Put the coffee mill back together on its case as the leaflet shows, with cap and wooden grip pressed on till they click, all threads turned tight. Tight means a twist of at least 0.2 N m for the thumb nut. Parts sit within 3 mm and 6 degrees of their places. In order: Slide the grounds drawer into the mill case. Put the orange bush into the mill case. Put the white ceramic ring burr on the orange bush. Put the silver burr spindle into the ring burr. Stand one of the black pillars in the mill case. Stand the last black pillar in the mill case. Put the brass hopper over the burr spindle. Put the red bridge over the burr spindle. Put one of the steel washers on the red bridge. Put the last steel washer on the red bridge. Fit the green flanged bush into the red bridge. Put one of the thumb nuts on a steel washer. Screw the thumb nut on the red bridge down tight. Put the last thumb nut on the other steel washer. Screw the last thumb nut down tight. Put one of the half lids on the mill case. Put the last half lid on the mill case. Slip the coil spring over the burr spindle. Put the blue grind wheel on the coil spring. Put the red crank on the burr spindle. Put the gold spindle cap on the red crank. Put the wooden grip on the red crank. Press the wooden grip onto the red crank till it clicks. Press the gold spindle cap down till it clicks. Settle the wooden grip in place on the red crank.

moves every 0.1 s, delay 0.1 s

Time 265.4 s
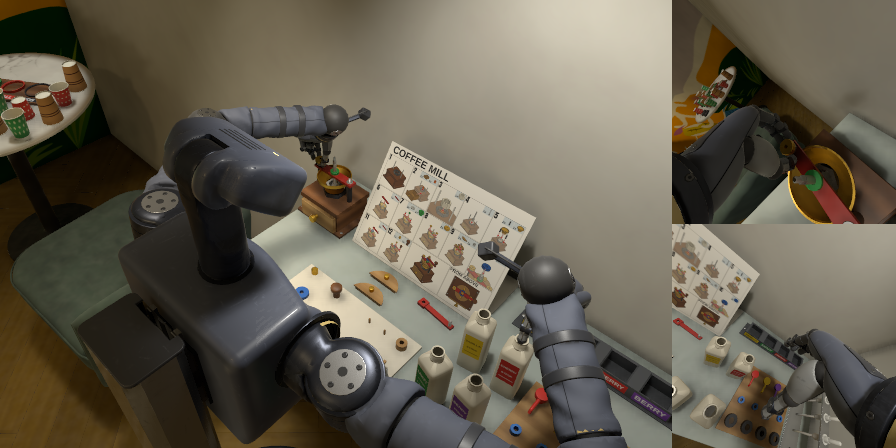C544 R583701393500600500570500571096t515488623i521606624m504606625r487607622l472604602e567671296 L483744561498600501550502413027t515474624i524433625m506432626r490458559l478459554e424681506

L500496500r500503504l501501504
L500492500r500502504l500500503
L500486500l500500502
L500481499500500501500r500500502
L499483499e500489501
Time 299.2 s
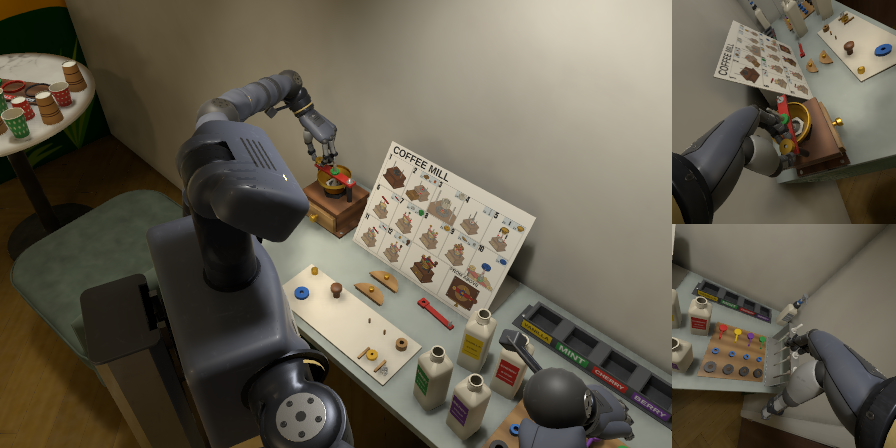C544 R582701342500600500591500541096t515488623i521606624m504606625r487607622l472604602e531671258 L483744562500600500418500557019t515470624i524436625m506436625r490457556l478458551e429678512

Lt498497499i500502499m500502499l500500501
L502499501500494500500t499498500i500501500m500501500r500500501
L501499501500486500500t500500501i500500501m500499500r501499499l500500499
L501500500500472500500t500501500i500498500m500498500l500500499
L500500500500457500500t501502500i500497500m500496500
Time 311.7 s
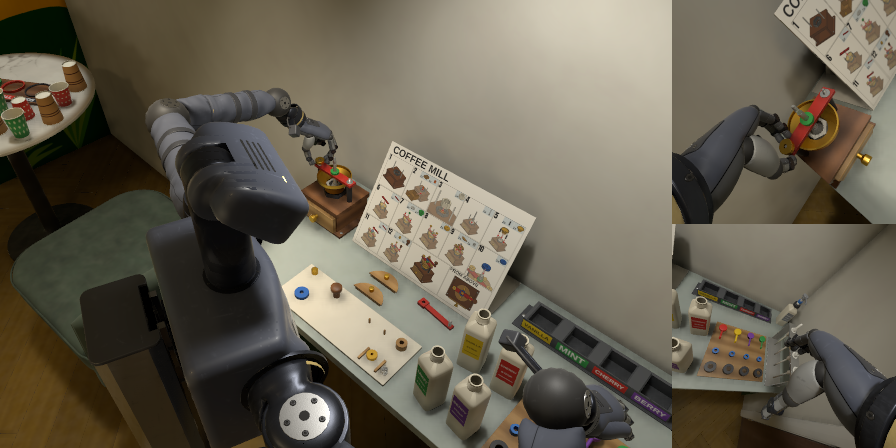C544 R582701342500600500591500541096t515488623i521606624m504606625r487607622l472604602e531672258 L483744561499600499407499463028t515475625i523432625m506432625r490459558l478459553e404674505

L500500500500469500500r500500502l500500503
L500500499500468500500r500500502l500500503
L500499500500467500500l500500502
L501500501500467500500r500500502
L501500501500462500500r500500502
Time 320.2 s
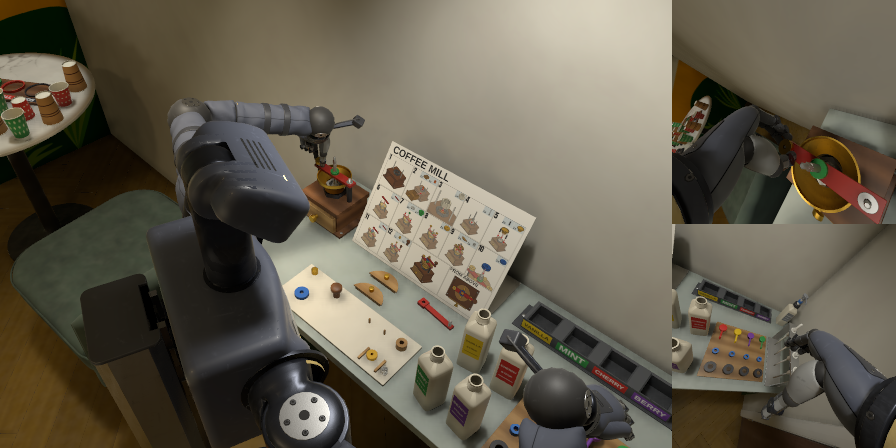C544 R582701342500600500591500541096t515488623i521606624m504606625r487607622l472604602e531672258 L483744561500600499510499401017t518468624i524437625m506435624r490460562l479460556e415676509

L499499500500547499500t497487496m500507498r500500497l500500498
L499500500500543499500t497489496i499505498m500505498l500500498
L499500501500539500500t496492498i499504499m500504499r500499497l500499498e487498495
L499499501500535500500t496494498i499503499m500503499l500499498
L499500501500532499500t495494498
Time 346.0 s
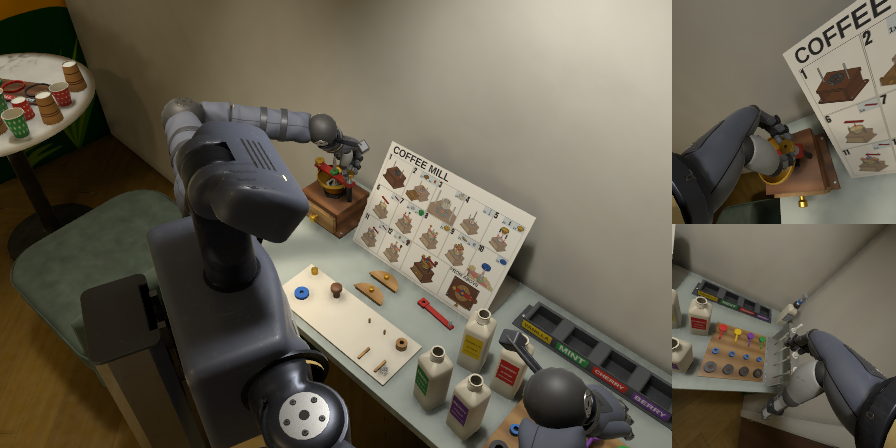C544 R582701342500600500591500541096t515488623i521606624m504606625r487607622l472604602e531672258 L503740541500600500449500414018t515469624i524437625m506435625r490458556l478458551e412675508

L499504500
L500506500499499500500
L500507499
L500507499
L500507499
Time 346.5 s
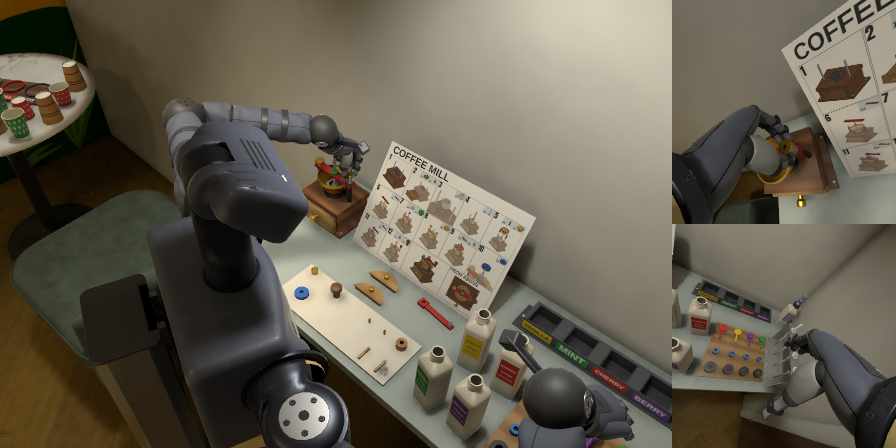C544 R582701342500600500591500541096t515488623i521606624m504606625r487607622l472604602e531672258 L503742541500600499450499413018t515469624i524437625m506435625r490458556l478458551e412675508

hold
Lt502484495m501509496r500499500
hold
hold
L499504500
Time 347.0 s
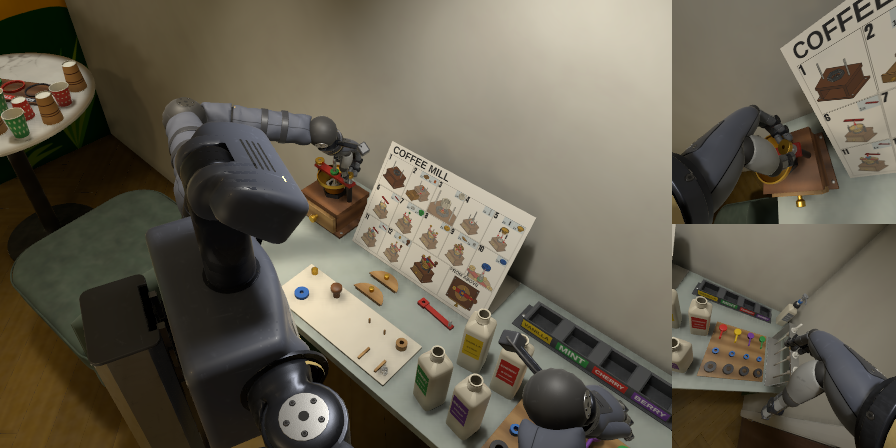C544 R582701342500600500591500541096t515488623i521606624m504606625r487607622l472604602e531672258 L503742541500600499450499413018t515469624i524438625m507435624r490458556l478458551e412675508

L499502500
L500499499
L500496499
L500495500
L499495500
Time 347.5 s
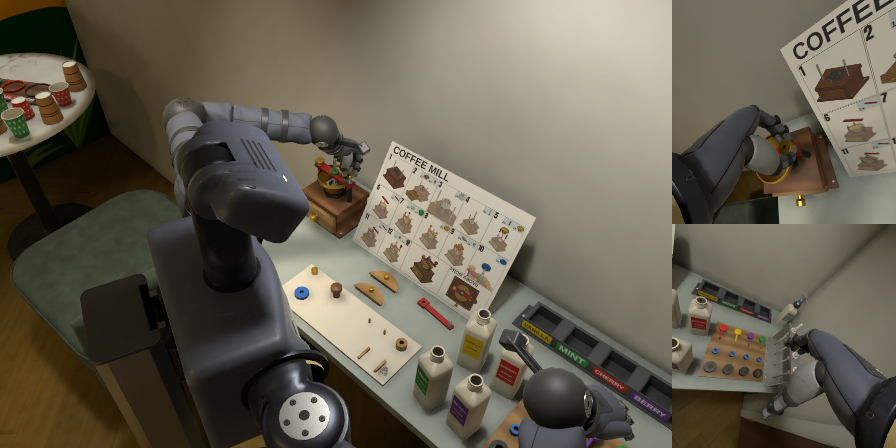C544 R582701342500600500591500541096t515488623i521606624m504606625r487607622l472604602e531672258 L503741541500600498450498413018t516469624i524438625m507435624r490457556l478458551e412675508

hold
L500498500
hold
hold
hold
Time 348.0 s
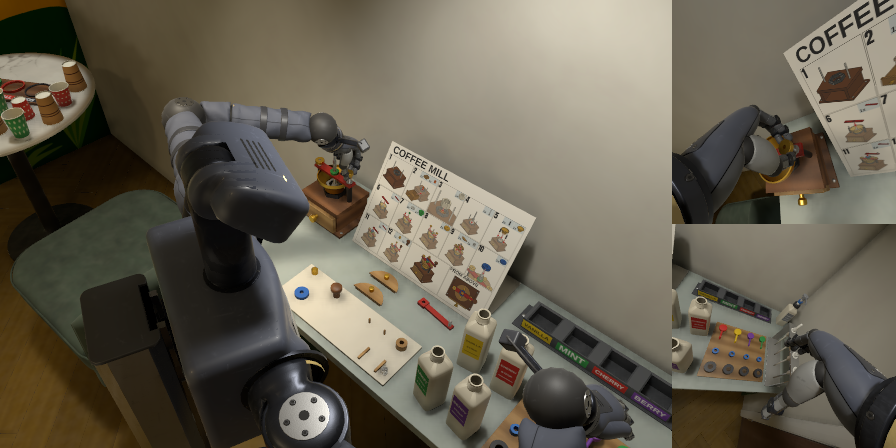C544 R582701342500600500591500541096t515488623i521606624m504606625r487607622l472604602e531672258 L503740541500600498450498413018t516469624i524438625m507435624r490457556l478458551e412675508

L500497500
L500494499
L499490499
L498488498
L493491494
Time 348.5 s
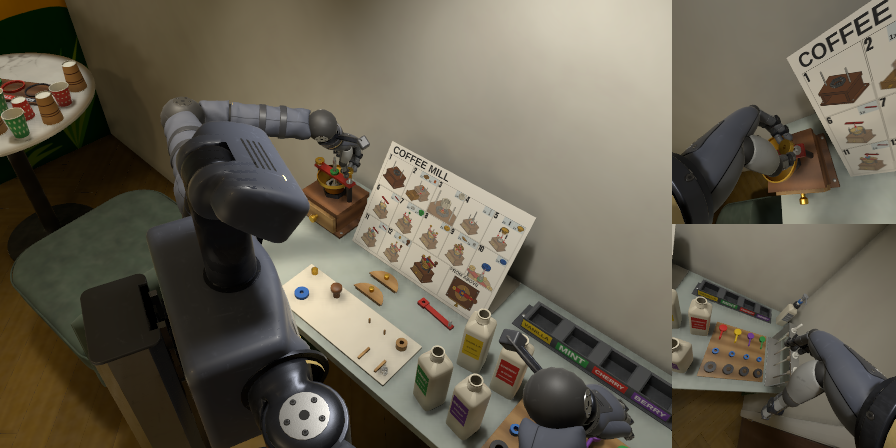C544 R582701342500600500591500541096t515488623i521606624m504606625r487607622l472604602e531672258 L503737541500600498450499413018t516469624i524438625m507435624r490457556l478458551e411675508

L488497489
L481508484
L476518479
L472526476
L470530474
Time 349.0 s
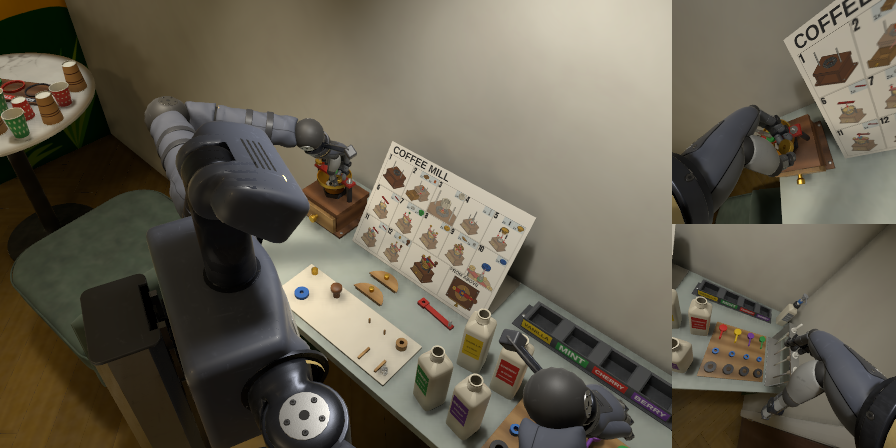C544 R582701342500600500591500541096t515488623i521606624m504606625r487607622l472604602e531672258 L494741533500600499450499413018t516469624i524438625m507435624r490457556l478458551e404672505

L471533474
L472535474
L473537476
L474538478e496501498
L477537481e501504501
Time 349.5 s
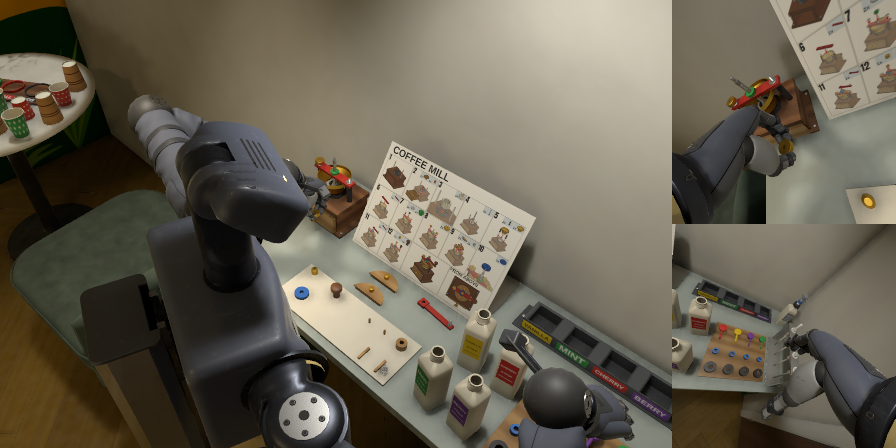C544 R582701342500600500591500541096t515488623i521606624m504606625r487607622l472604602e531672258 L479759520500600499450499413018t516469624i524438625m507435624r490457556l478458551e397669501

L483535485e505507504
L489532490e511508507
L494528494
L497521498
L499514500
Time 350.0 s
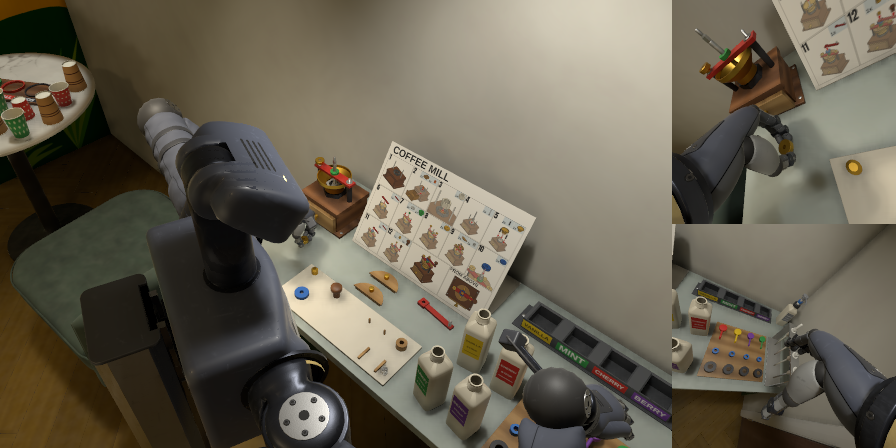C544 R582701342500600500591500541096t515488623i521606624m504606625r487607622l472604602e531672258 L472776514500600499450499414018t516469624i524438625m507435624r490457556l478458551e401672503

L500506500
hold
hold
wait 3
L500501500
L500502500
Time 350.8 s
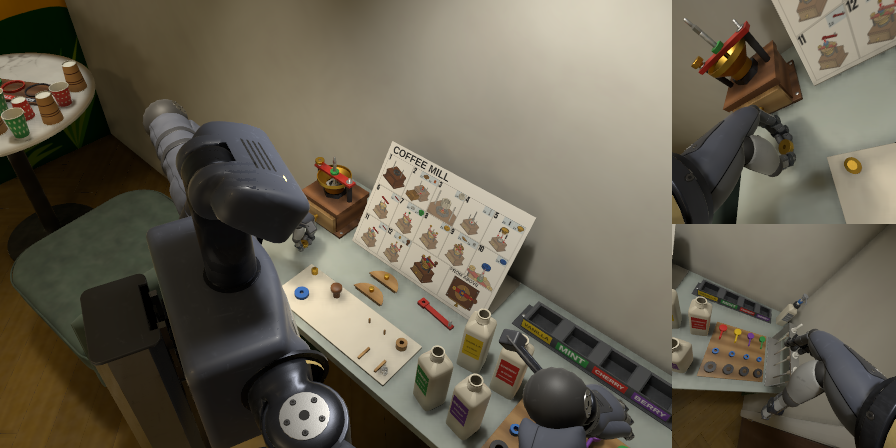C544 R582701342500600500591500541096t515488623i521606624m504606625r487607622l472604602e531672258 L472779514500600499450499413018t516469624i524438625m507435624r490457556l478458551e403674504

L500504500
L500505500
L500506500
L500505501
L500504501
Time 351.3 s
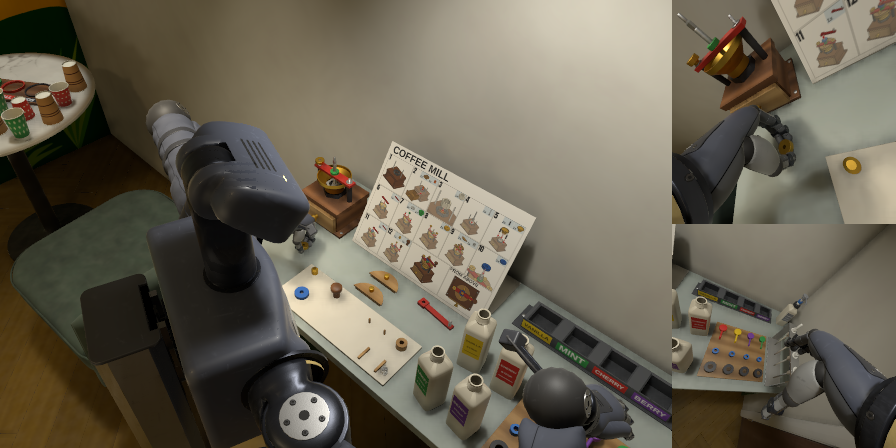C544 R582701342500600500591500541096t515488623i521606624m504606625r487607622l472604602e531672258 L472781514500600499450499413018t516469624i524438625m507435624r490457556l478458551e405675505

L500503500
hold
hold
Lt500488496i499506498m499506498
Lt500496499i500502499m500502499
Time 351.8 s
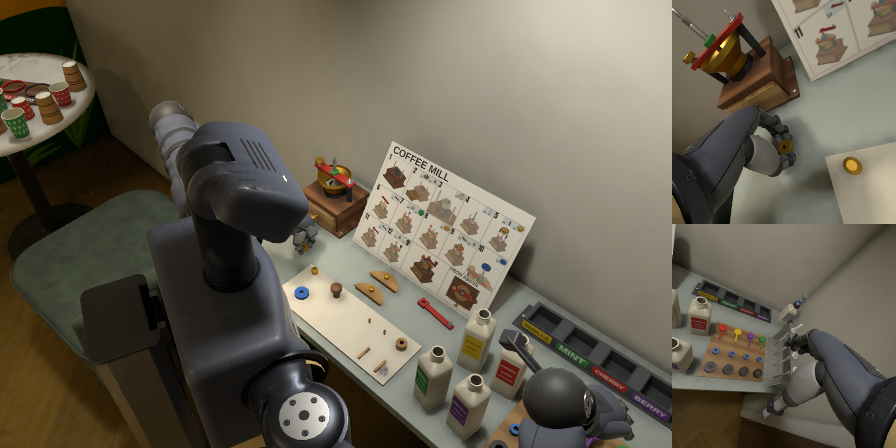C544 R582701342500600500591500541096t515488623i521606624m504606625r487607622l472604602e531672258 L472782514500600499450499413018t516469624i524438625m507435624r490457556l478458551e405675505

Lt500501500i500499500m500499500
Lt500502500i500498500m501498500
Lt500503500i500497500m500497500
Lt500504500i500496500m500496500
Lt500510500i500489500m500491500r500500503l501502502
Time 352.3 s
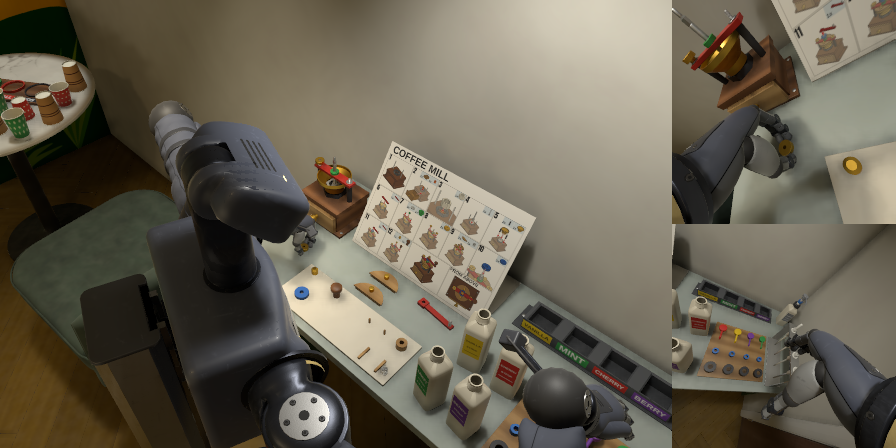C544 R582701342500600500591500541096t515488623i521606624m504606625r487607622l472604602e531672258 L472782514500600499450499413024t515472624i524435625m507432624r490457556l478458551e405675505

Lm500494500r500501504l500501503
Lt500506500m500496501r500502507l501502506
Li500496501r500501504
Li500499501r500499503l500500502
Lm499499500r500500502l500500502
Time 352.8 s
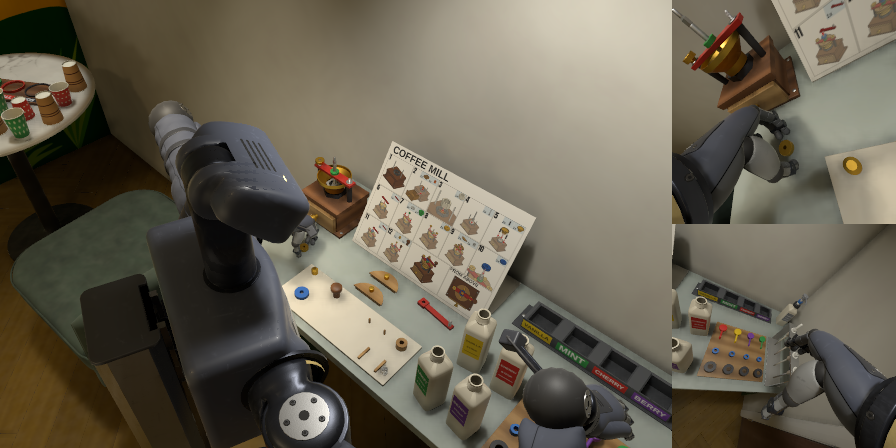C544 R582701342500600500591500541096t515488623i521606624m504606625r487607622l472604602e531672258 L472782514500600499450499413042t515482624i524424626m507426625r490459563l479460557e405675505

Li500501500r500500502
hold
Lr500501501l500500501
L500499500r500501501
L500497499i500500499l501500501
L500491500r500500501
L500485500
L500480500
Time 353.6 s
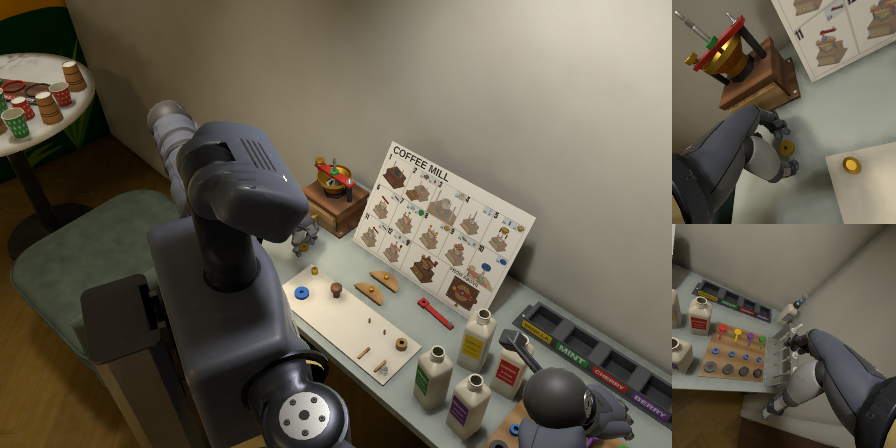C544 R582701342500600500591500541096t515488623i521606624m504606625r487607622l472604602e531672258 L472781514500600499450499413042t515482624i524425625m506425625r490460566l479461559e404674505

L500479500i500500501
L500483501
L500489500
L500494500
L500498500
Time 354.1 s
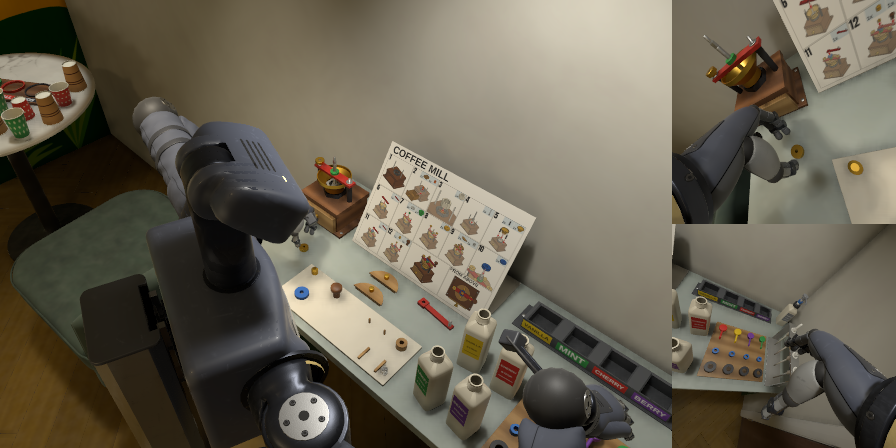C544 R582701342500600500591500541096t515488623i521606624m504606625r487607622l472604602e531672258 L472772514500600499450499413042t515482624i524425626m506425625r490459566l479461559e399671502

hold
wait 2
L500493500500498500500t500497500i500503500m500501500
L500486500500495500500t500489498i499507499m500505499r500500498l500500499
L500483500500489500500t500496500i500503500m500501500r500501500l500501500
L500484500500482500500t501489498i499506499m500506499r500500498l500500498
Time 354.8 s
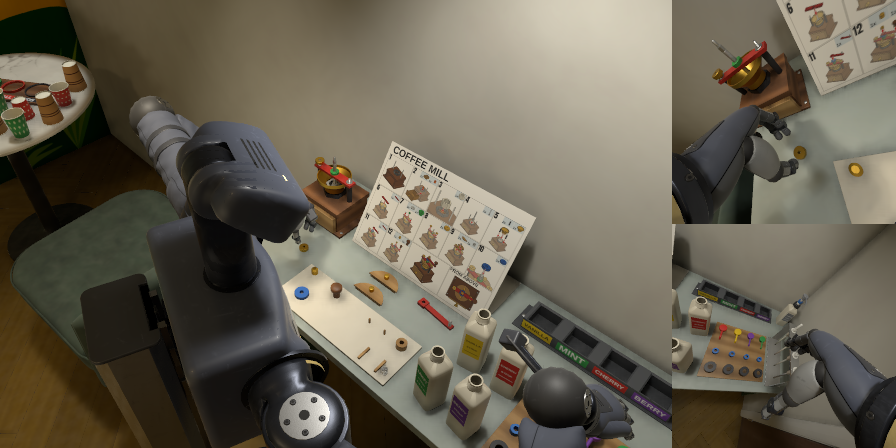C544 R582701342500600500591500541096t515488623i521606624m504606625r487607622l472604602e531672258 L472768514500600499453499412036t515478624i524428626m506426625r490459566l479461559e397670501

L500488501500474500500t500504501i500498500m500500501r500500501l500500501
L500492501500468500500
L500496501500467501500
L500500501501468501500
L500504501501472501500
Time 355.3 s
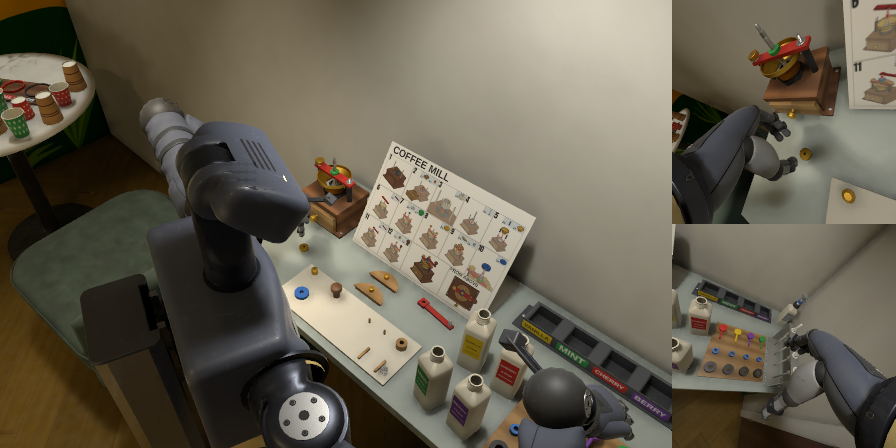C544 R582701342500600500591500541096t515488623i521606624m504606625r487607622l472604602e531672258 L472762514501600499499499400035t515478624i523428625m506428625r490460566l479461560e403673504

L499508501500478501500
L499513500500484501500
L499518500500490500500
L500518500500495500500
L500514500
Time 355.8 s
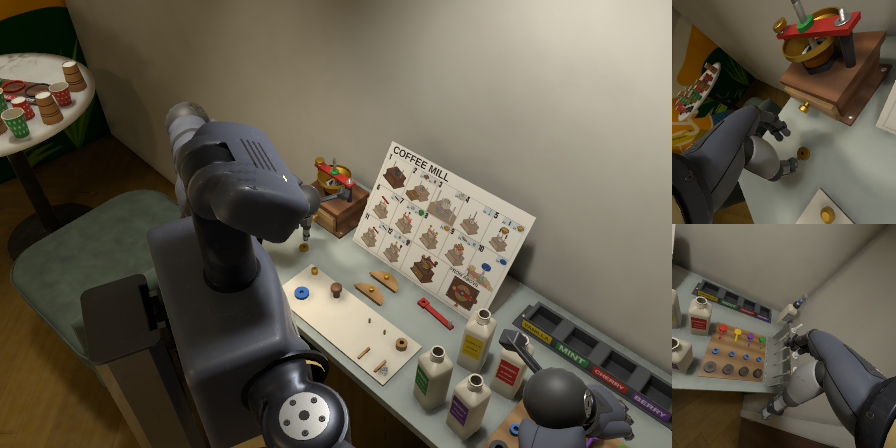C544 R582701342500600500591500541096t515488623i521606624m504606625r487607622l472604602e531672258 L472768514500600500536500407036t515478624i523428625m506428626r490460566l479461560e414679509

L500508500
hold
hold
hold
hold
L500503500
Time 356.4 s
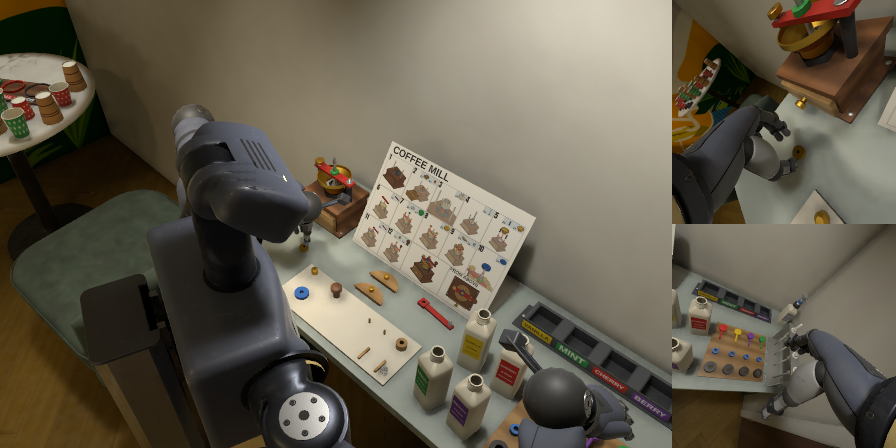C544 R582701342500600500591500541096t515488623i521606624m504606625r487607622l472604602e531672258 L472772514500600500537500407036t515478624i523428625m506428626r490460566l479461560e416680509

L500508499
L500514499
L499518499
L499519500e513504503
L500516500e511504502
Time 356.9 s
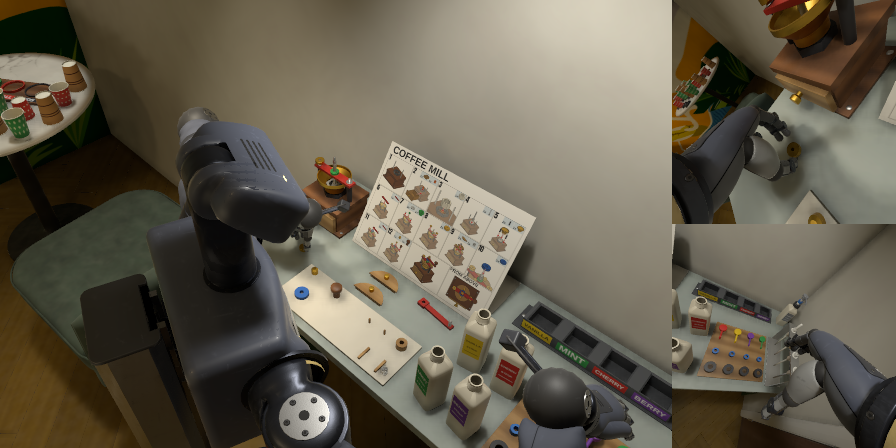C544 R582701342500600500591500541096t515488623i521606624m504606625r487607622l472604602e531672258 L471778514500600500537500407036t515478624i523428625m506428626r490460566l479461560e419682510

L501509500
L499506499
hold
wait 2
Lt500494500i500504500m500505500
hold
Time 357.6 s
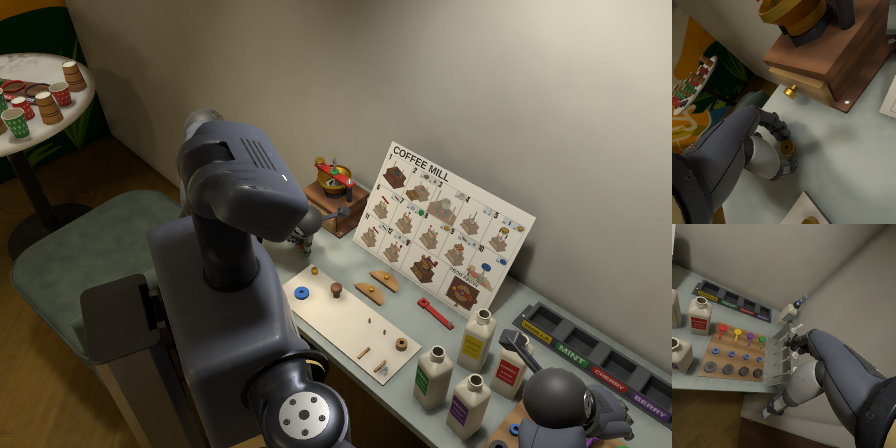C544 R582701342500600500591500541096t515488623i521606624m504606625r487607622l472604602e531672258 L472782514500600500537500407036t515478624i523428625m506428625r490460566l479461560e422684510

Li500504500m500505500
Lt500495500i500504500m500505500
Lt500496500i500504500m500505500
Lt500496500i500505500m500505500
Lt500501500i500505500m500500499
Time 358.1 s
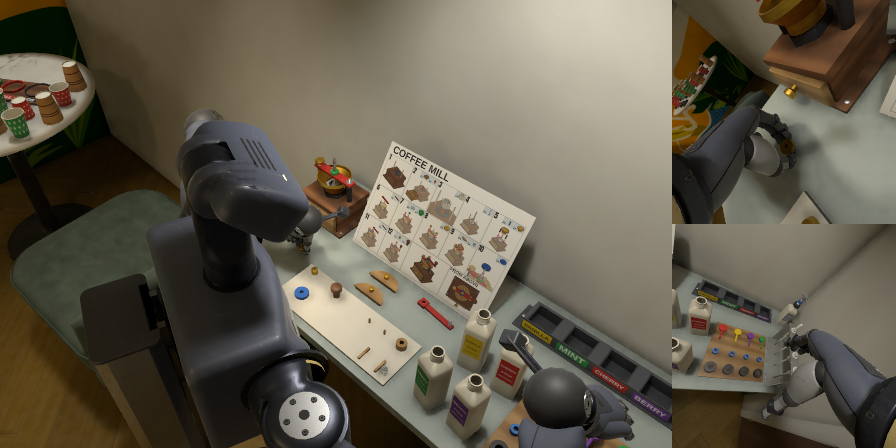C544 R582701342500600500591500541096t515488623i521606624m504606625r487607622l472604602e531672258 L472782514500600500537500407022t515471625i523434625m506435626r490460566l479461560e422684510

Lt500494498i500502499m500503498r500500499l500500499
Lt501486496i499504498m500506497r500500497l500500497
Ll501500497
Lr500500497
Li499505499r500500497l501499497
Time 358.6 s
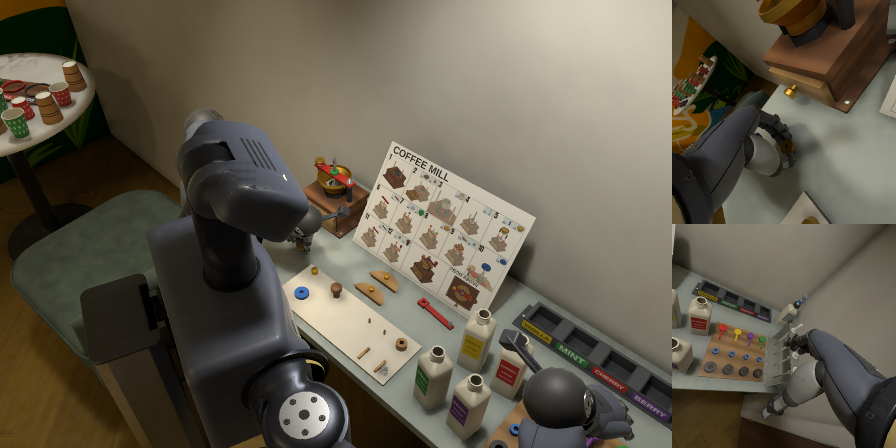C544 R582701342500600500591500541096t515488623i521606624m504606625r487607622l472604602e531672258 L472782514500600500537500407019t516470624i523435625m506437625r490460564l479461557e422684510

hold
Lm500506498r500500497
Lr500500497l500500498
L500498500t500487496i500506498m500507498l500500498
L500496500r500499497l500500498
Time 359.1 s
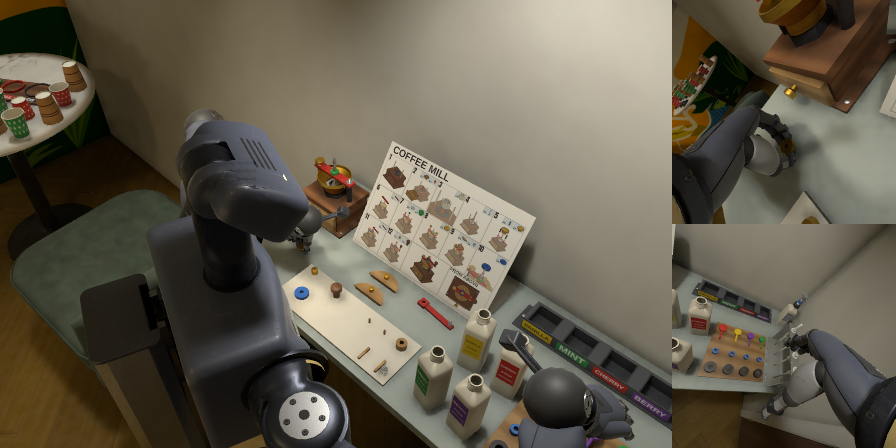C544 R582701342500600500591500541096t515488623i521606624m504606625r487607622l472604602e531672258 L472782514500600500537500407019t516470624i523435625m506437625r490460560l479460554e422684510

L500491500l500499498
L500487500i499506498
L502479502500502500500t501487496m500508497r499499499
L505470504500505500500t501486496l500499499
L511462509500509500500i499507499r500499499
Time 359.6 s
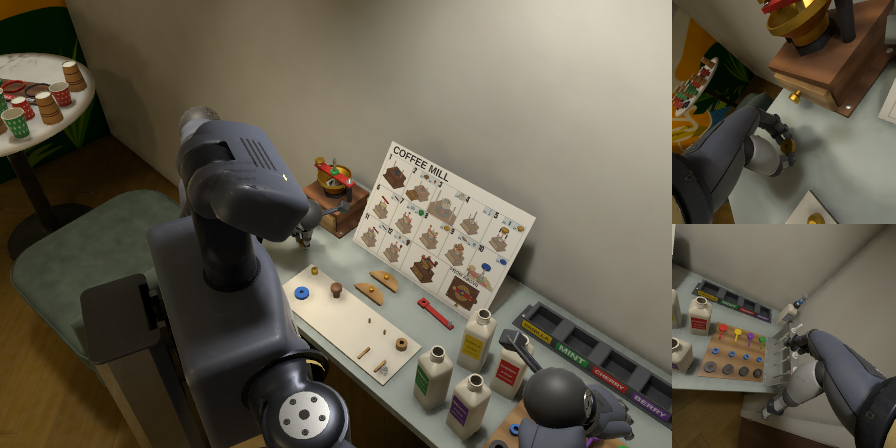C544 R582701342500600500591500541096t515488623i521606624m504606625r487607622l472604602e531672258 L472776515500600500536500407018t515469624i524435625m506437625r490459557l478459551e419681510

L517458514500514500500r500498499
L522457519500518500500t501484495i499507498m499509496
L526459521500521500500
L528461523500522500500
L530463525501524500500
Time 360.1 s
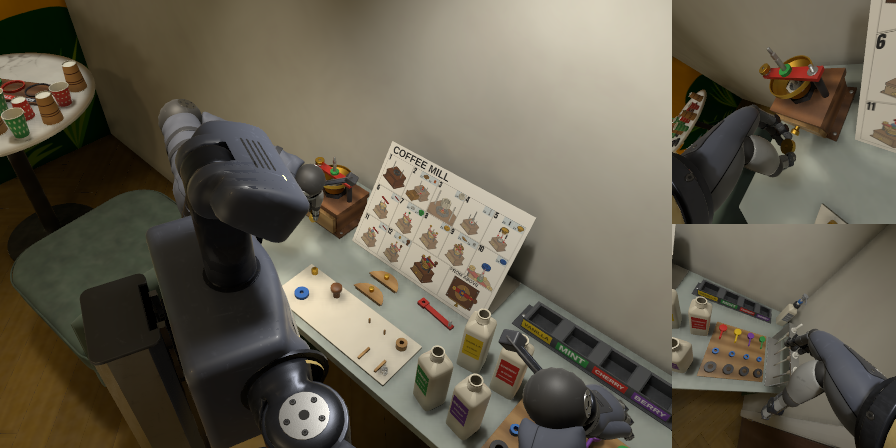C544 R582701342500600500591500541096t515488623i521606624m504606625r487607622l472604602e531672258 L481755522500600499510499400018t516469624i524436625m506437625r490457556l478458551e410675507

L530466526501525500500
L529469525500525500500
L527475523500523499500
L525482521500520499500
L520492517500516500500
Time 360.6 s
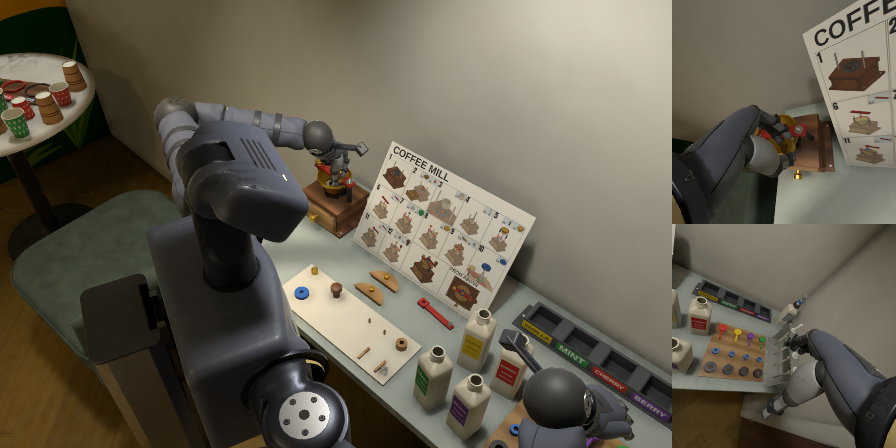C544 R582701342500600500591500541096t515488623i521606624m504606625r487607622l472604602e531672258 L497737536500600499467499406018t516469624i524436625m505437625r490457556l478458551e409674507

L514503512500512500500
L508510507501507500500
L503513502
L500510500
hold
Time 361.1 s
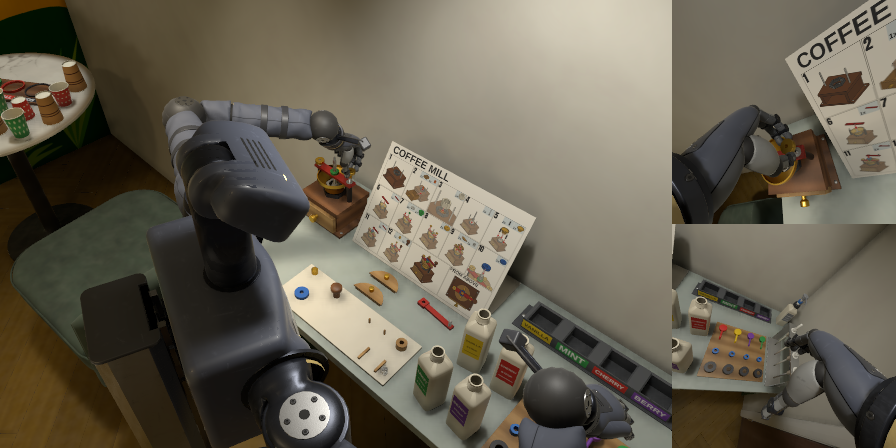C544 R582701342500600500591500541096t515488623i521606624m504606625r487607622l472604602e531672258 L504739542499600500449499414018t516469624i524436625m505437625r490457556l478458551e412675508

hold
hold
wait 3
L499500499501500499500
L499501499502500499500
L499502499502500500500
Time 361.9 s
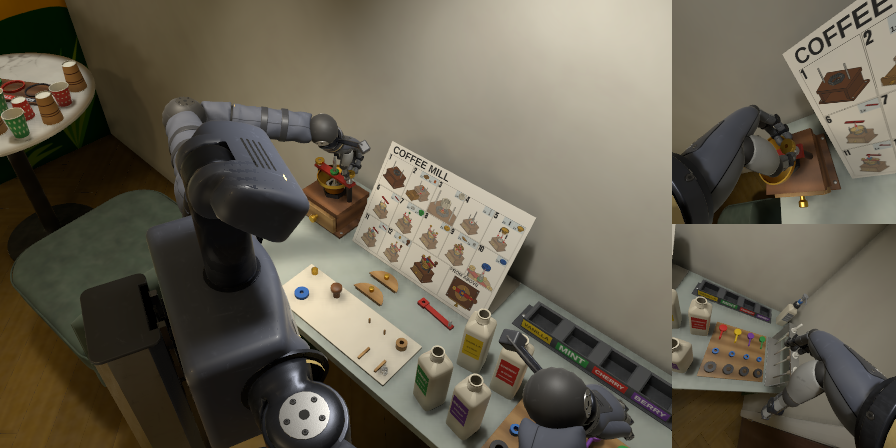C544 R582701342500600500591500541096t515488623i521606624m504606625r487607622l472604602e531672258 L503740541500600500450500414018t516469624i524436625m505437625r490457556l478458551e412675508

L499502499
L499502499
hold
hold
L500500500
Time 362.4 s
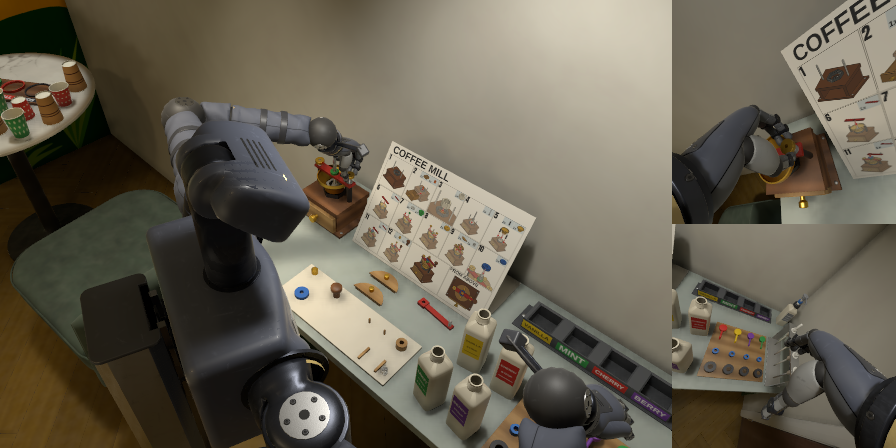C544 R582701342500600500591500541096t515488623i521606624m504606625r487607622l472604602e531672258 L503741541500600502450502414018t516469624i524436625m505437625r490457556l478458551e412675508

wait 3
L500501500
L500502500
L500502500
L500502500
hold
Lt500485495i498508498m501508497
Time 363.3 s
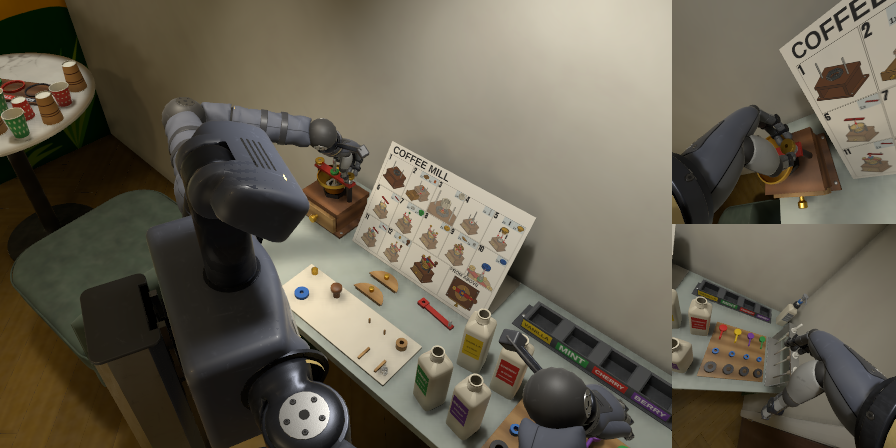C544 R582701342500600500591500541096t515488623i521606624m504606625r487607622l472604602e531672258 L503742541500600502450502414018t516469624i524436625m505437625r490457556l478458551e412675508

hold
hold
hold
hold
L500501500
hold
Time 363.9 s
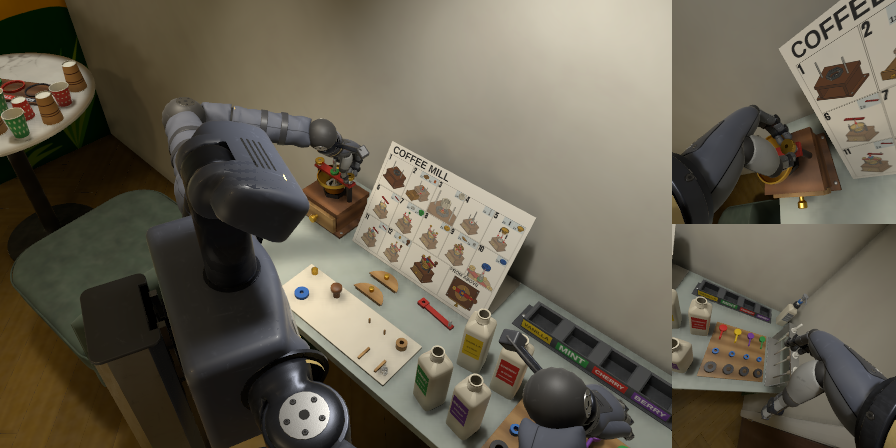C544 R582701342500600500591500541096t515488623i521606624m504606625r487607622l472604602e531672258 L503742541500600502450502414018t516470624i523436625m507437625r490457556l478458551e412675508

L499502499
L500502500
L500502500
L500501500
hold
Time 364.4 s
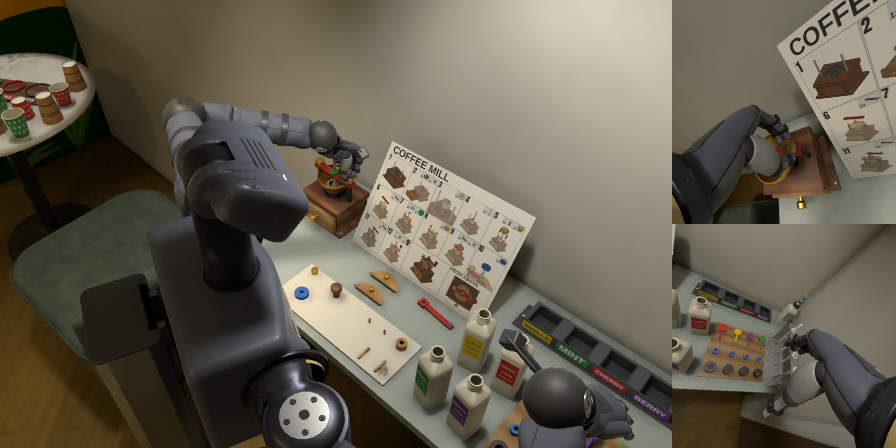C544 R582701342500600500591500541096t515488623i521606624m504606625r487607622l472604602e531672258 L503743541500600502450502414018t516470624i523436625m507437625r490457556l478458551e412675508

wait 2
L500501500499503500500
L500501500498507500500
L500500500498516500500
L500501500499524500500
L500501499499530500500
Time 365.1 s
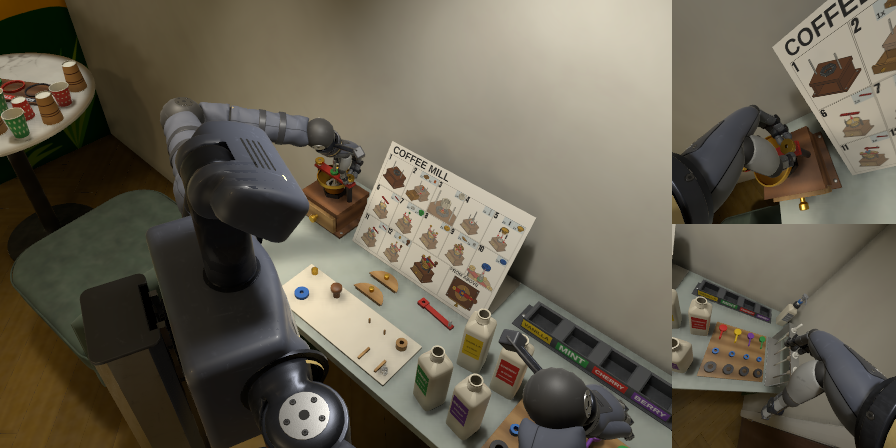C544 R582701342500600500591500541096t515488623i521606624m504606625r487607622l472604602e531672258 L503743541500600500440500420018t516470624i523436625m507437625r490457556l478458551e411675507

L500501499500532500500
L500501500500533500500
L499500500500533500500
L500501500500533500500
L500501500500533500500
